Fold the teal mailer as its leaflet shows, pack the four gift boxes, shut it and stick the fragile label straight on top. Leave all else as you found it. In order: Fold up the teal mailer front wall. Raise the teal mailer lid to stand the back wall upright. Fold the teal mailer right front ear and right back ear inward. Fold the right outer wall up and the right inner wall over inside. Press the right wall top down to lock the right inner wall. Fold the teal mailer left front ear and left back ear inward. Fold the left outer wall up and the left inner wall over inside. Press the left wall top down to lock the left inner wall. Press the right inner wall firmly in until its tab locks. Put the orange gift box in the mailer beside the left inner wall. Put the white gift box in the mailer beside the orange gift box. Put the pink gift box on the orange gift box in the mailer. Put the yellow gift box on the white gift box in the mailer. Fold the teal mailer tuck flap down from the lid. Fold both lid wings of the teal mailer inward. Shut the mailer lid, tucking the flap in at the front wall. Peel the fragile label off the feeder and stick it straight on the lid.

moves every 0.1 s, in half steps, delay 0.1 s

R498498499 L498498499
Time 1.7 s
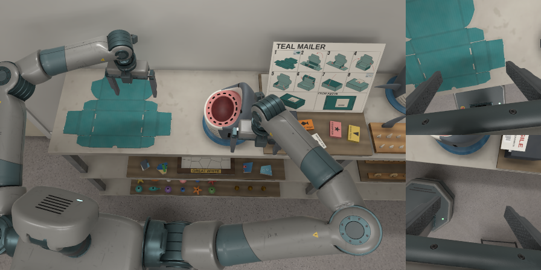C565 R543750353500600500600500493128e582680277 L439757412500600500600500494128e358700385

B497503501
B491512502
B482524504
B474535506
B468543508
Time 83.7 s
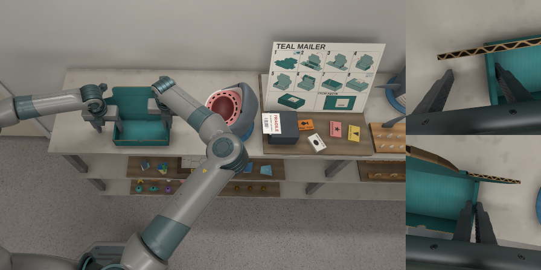C565 R465794397493600499600507500008e517705330 L405806397501600500600499500080e329720360

R498496498501500504500 L497500497
hold
hold
R500496498500500490510
R500500500500500482509
R498514498500500482500e467488526
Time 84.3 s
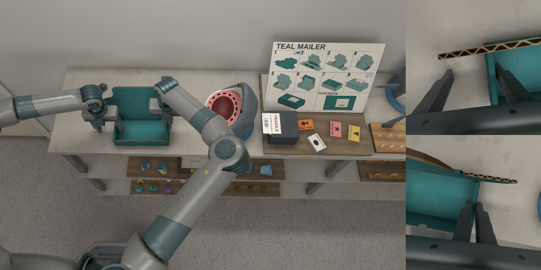C565 R465794397492600499600508500018e518706329 L405806397501600500600499500080e329720360

R497530497500500490497e478502519
R499540496e488516513
R502538498500500500484
hold
R502520498
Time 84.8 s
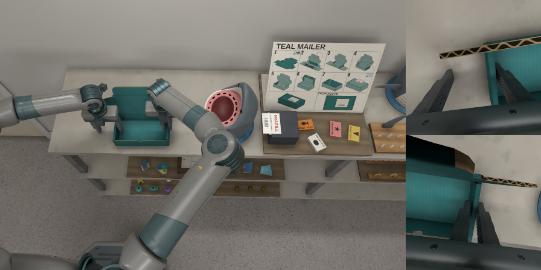C565 R465798397500600500600500500012e514705332 L405806397500600500600500500080e329720360

R502518498
R502516498
hold
hold
hold
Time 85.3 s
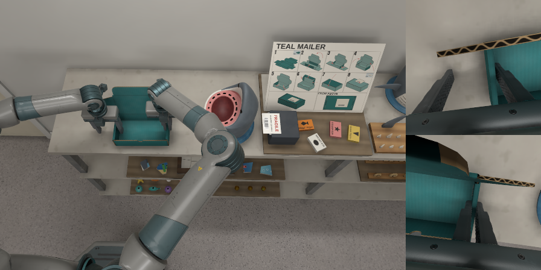C565 R465798397500600500600500500008e514706332 L405806397500600500600500500080e330720360

R500510498 L500472500
R502506498 L502442498e502464498
L505412495e501448496
L510400492504500499500e503438493
L533410481526506496500
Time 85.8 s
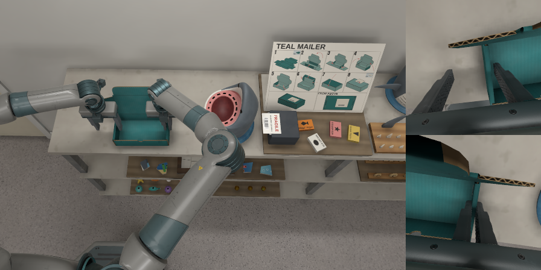C565 R465798397500600500600500500008e514705332 L405796397500600501600500500080e329715360

R500504498500502498500 L562426472550512493460
L589452467568516492460
L604470469572516491460
L613484476574518490500
L618488479573518488500
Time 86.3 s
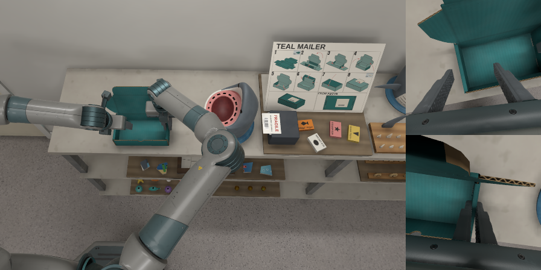C565 R465798397500600500600500499008e514705332 L422783391506591541599497490080e334699357

L618490479575518488460e622500478
L619488481573516488460e631516474
L619492485561516491500e622552478
L619500491547512492500e601596486
L610518497529506494500e572632495
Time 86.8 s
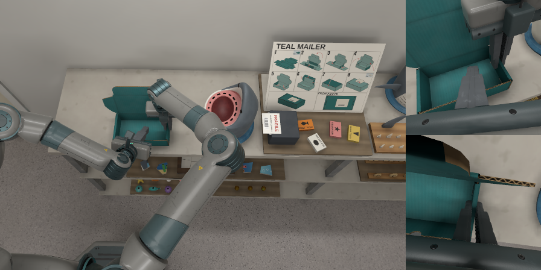C565 R465798397500600500600500499008e514705332 L449782388520558579597500476000e360700352

L596532500e558642492
L562536501e532616495
L527532502e510578498
L505524503e500544500
L498524500
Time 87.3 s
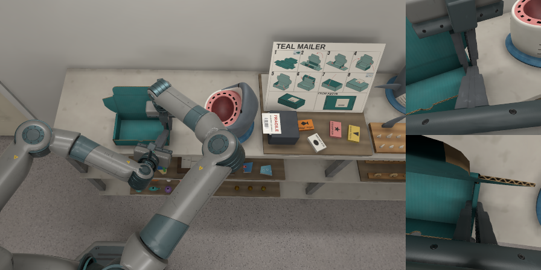C565 R465798397500600500600500499008e514705332 L465788388522550584597500475000e372725351

L498522498
L498528498
L496534499
L496540499e494536501
L494542499493500504500e492538502
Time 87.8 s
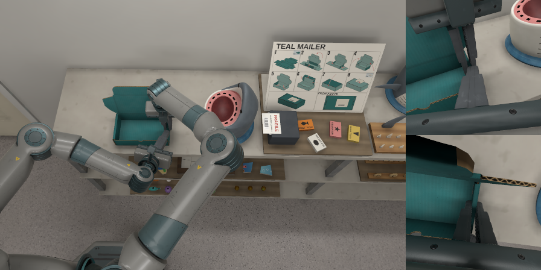C565 R465798397501600500600499499008e513705333 L465789388523546586597499474000e372729350

R499504496500500502510
R499502496498500502504
hold
hold
hold
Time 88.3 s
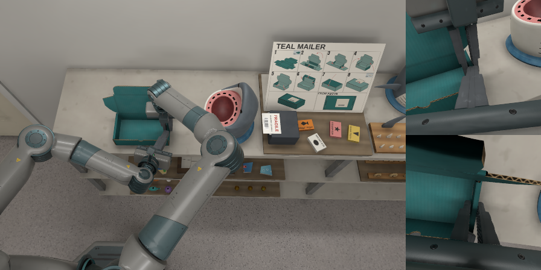C565 R465799397501600499600499499013e514706333 L464790388523545586597499475000e372732350

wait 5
R501500504
hold
hold
hold
R500502500500500500511 L498512498
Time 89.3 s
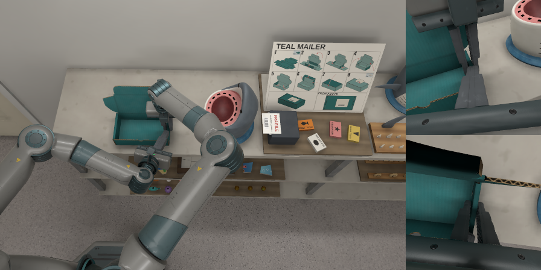C565 R465799397500600499600500499013e513706333 L464790388523545586597499475000e372732350

L491486496
L452456488e456454522
R498492498e498502502 L407426475492500502500e417436534
R495472495e500490498 L363422462488498503500e386432541
R493452495 L343440456478496503500e367444537
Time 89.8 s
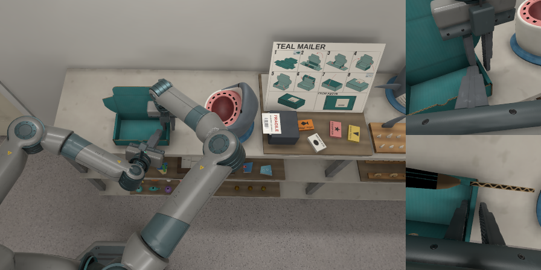C565 R466799398500600499600500499024e514706333 L455782385523550584597500474000e365726354

R498440498 L334462460468492505500e355460531
R503432493 L331474467460490506500e345468523
R516424470 L331484473457488507500e339474514
R529422436 L327488478455488508500e333474501
R544440402 L327490478455488508500e326478490
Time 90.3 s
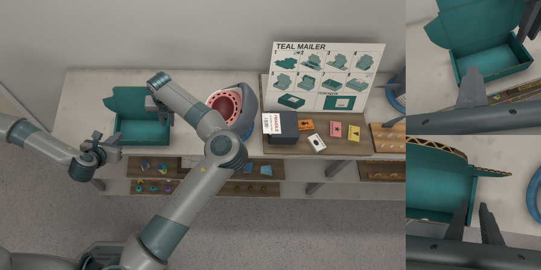C565 R467785395500600500600500499024e515700329 L419775378516570569598497480000e333716360

R554468380 L327490478454490506500e323484477
R560486370 L327488478454490506500e327486466
R557494373 L326490478454488506500
R538498412 L326490478455488508500
R519500455 L327488478455490508500
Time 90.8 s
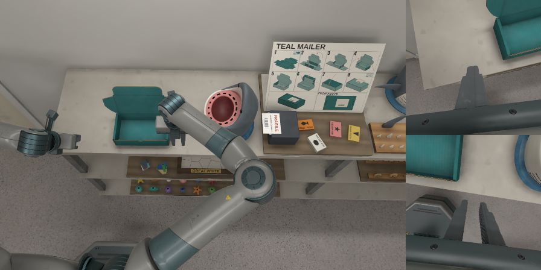C565 R479779369500600500600500499024e533698308 L381773374508590543599496489000e295712355

L327486478454490506500
R499500496500498498500 L326486478454490506500
L327486476454488506500e385500422
L339484475457490507500
R500498498 L388486481470492504500
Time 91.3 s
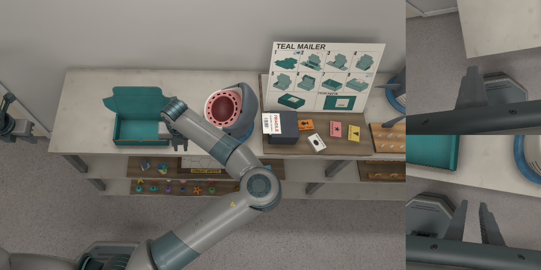C565 R480779366501600500600499500024e536699304 L343770370502599510600498498000e264712339

hold
L483496496494500501500
hold
hold
hold
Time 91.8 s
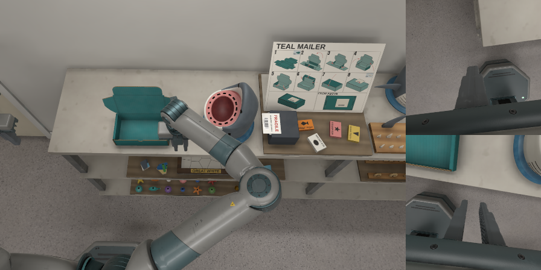C565 R480779366501600500600499500024e536699304 L333769368501600500600499500000e256712333

hold
L500500498
R499498496
L501500496
L501500496
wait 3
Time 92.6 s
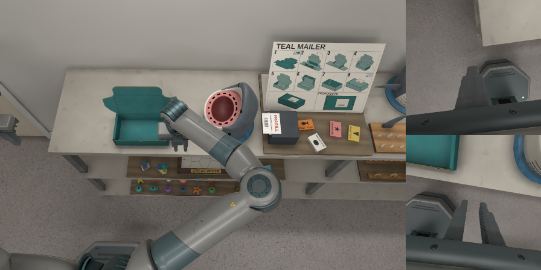C565 R480779366501600500600499500024e536699304 L333769368500600500600500500000e256712333

B500498500
B499490500
B498479501
B497468501
R507500496 B497458501
B496450501
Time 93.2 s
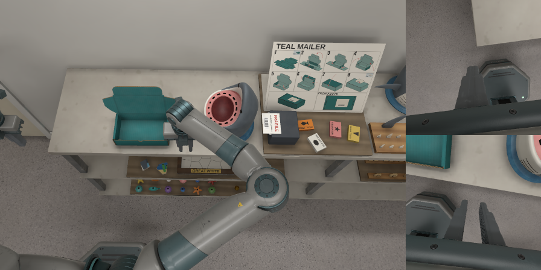C565 R487778365501600500600499500024e544699303 L340769367501600500600499500000e264712332

B495444501
B494439501
B494435502
B494434502
B495434501
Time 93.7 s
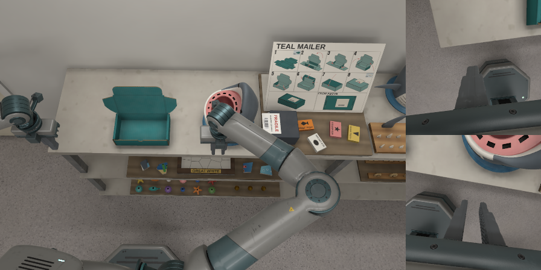C565 R518778363501600500600499501024e575699300 L371769363501600500600499500000e295712328

B495436501
B495440501
B495447501
B496454501
B497462501
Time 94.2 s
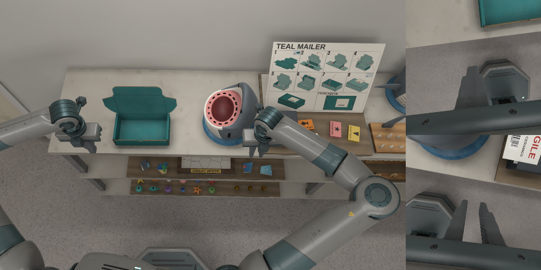C565 R552779360500600500600500501024e608699298 L405769360500600500600500501000e328712324

B498472501
B499482501
hold
hold
hold
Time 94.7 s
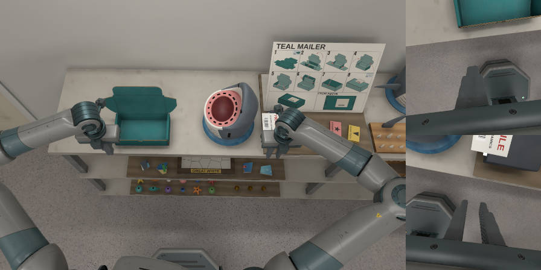C565 R565779359500600500600500502024e622699298 L418769358500600500600500501000e341712322

R523500524502472502500 L471498498 B500499500
R553502551505444505500 L449498498
R573504569506424509500 L428498498
R571504571506418509537e503520504 L422498497
R569502572507416507500 L418498498
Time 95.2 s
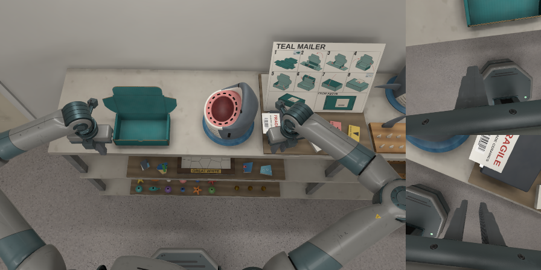C565 R572779366497600501596502528024e623702297 L410769359500600500600500501000e336713318

R567502572509416506500 L418500498
R570502574509418506500 L420500498
R571504571507418507500 L422498497
R571504571507418505500e473516546 L422498497
R571504571509416506500e466514554 L422500497
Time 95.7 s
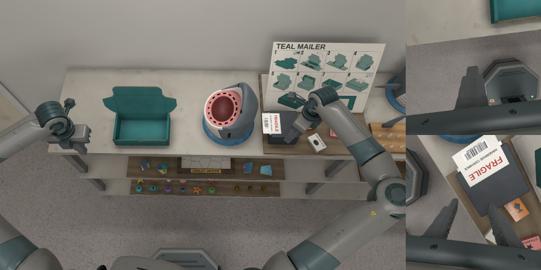C565 R587780383489599502560505580061e622707301 L393769359501600500600499501000e326716306

R571506571509416506500 L420500500
R569514568509420506500 L424500499e476502460
R559550560507432505500 L449498498
R546580546507446503500 L475498497
R528572527504466501500
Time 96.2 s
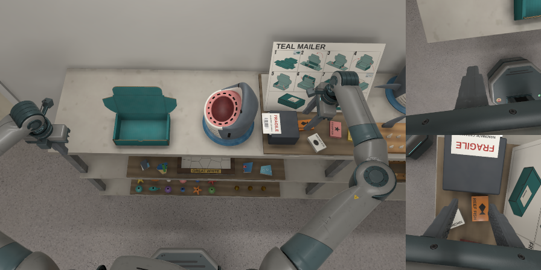C565 R603784398483599499503502600061e613712314 L376769359501600500600499501000e320717296

hold
R502508502
hold
hold
hold
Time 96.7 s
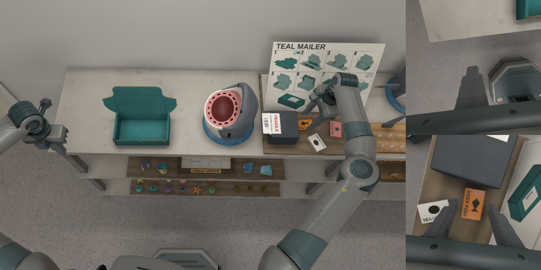C565 R607793402482598498488500599061e609718319 L376769358500600500600500501000e319717296

hold
hold
L500498498
R500498498
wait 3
R498516498500502500500
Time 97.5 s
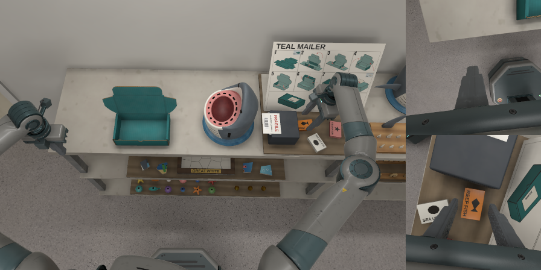C565 R607793402483598498488500599061e609718319 L375769359500600500600500501000e319717296

R498532498500504500500
R500546498500504500500
R500546498
R500532498
R500514498500500500497
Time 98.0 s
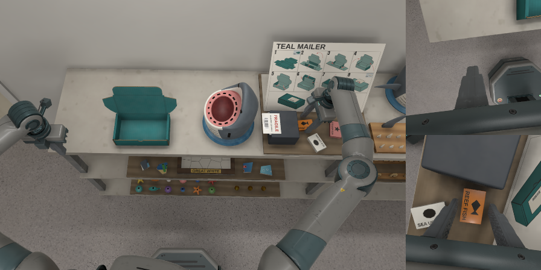C565 R606800402483598498490500599061e609722319 L375769359500600500600500501000e319717296

hold
R500498498500500500497
hold
R497498496500500500497
hold
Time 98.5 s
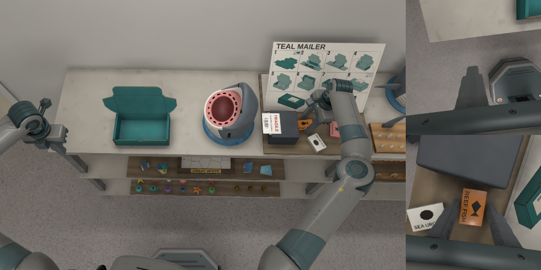C565 R607802402483598498490500599055e608723320 L375769359500600500600500501000e319717296

R500496498502500500497
hold
R500496498500500500497
hold
R500498498500500500497
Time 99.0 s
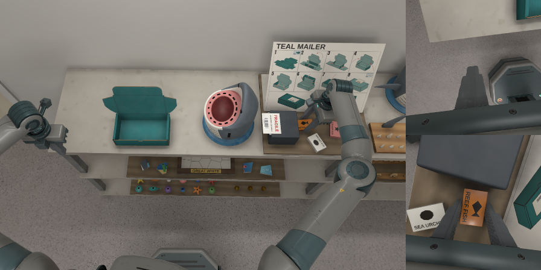C565 R606802402483598498490500599046e609723319 L375769359500600500600500501000e319717296

hold
R500494498
R499472496e495482505
R499440494
R499398484
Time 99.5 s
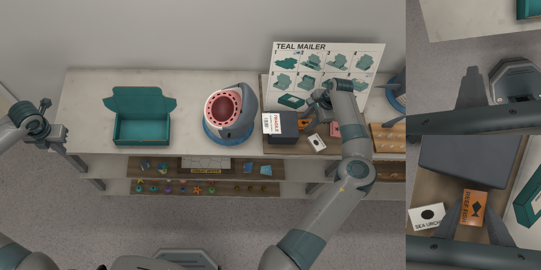C565 R606800402483598498490500599045e609722319 L376769359500600500600500501000e319717296

R498368470500502500500
R489352457500510500500e528430458
R476356450500520500500e531428449
R450390443498542500500e535436438
R424428438498564500500e539454431
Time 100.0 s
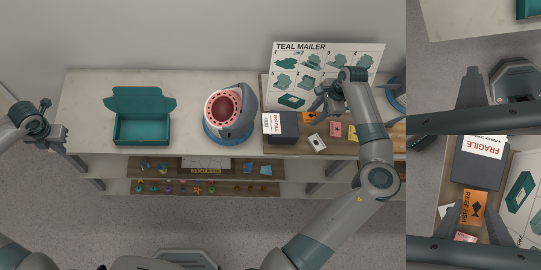C565 R604771395483599500498499600045e615708311 L376769359500600500600500501000e319717296

R408464437498580500500e536472438
R402486438498586502500e530482447
R401496442498586502500
R401500442498586502500
R401500442500586502500
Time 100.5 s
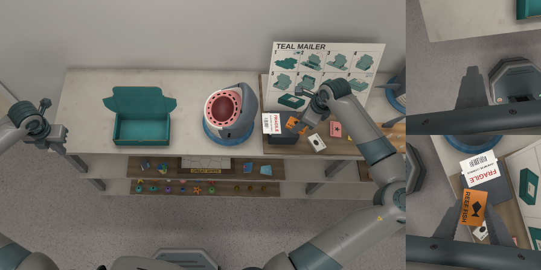C565 R584765382487599510556499583045e623700296 L376769359500600500600500501000e319717296

R400500440500586502500e496476493
R400498440500586502500e487468505
R400498440498586502500e477462519
R389500445498580502500e463458538
R374500450498570502500e443450560
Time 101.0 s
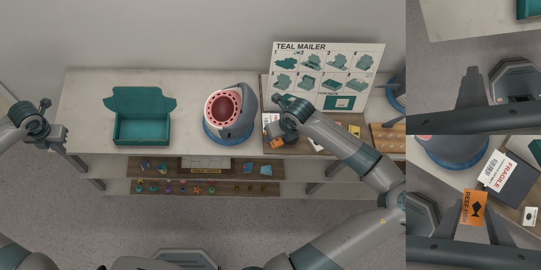C565 R562765370496598517595499531045e622695294 L375769359500600500600500501000e319717296

R358500461498554502500e422444579
R346498476498534502500e404444591
R342498487e391450595
R342498493e380458593
R341500499e373466591
